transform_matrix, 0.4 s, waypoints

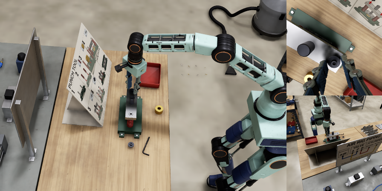R 676 -70 1046, -1 0 -100, 71 -70 -1, 32. Base. Camera 739 1086 2410, -6 -63 -77, -100 0 8
matrix: 0.700 0.714 -0.006 0.676 0.714 -0.700 0.003 -0.070 -0.002 -0.006 -1.000 1.046; gripper: 0.032
base: 0.000 0.000 0.000

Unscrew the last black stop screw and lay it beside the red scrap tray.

matrix: 0.818 0.575 -0.004 0.676 0.575 -0.818 0.005 -0.070 0.000 -0.006 -1.000 1.045; gripper: 0.025
